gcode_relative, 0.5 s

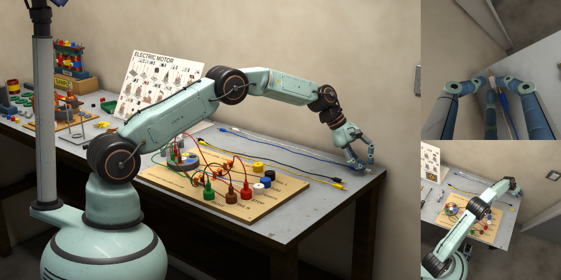R 609 -455 33, 15 -55 -82, -35 75 -56, 21, tips 0 -19 147, 16 9 146, -16 9 147. Base. Camera -943 -977 782, 75 54 -38, 57 -82 -5

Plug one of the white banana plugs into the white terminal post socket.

G91 G1 X1.7 Y10.9 Z5.0 A-5.6 B-6.5 C-16.1 S21.0
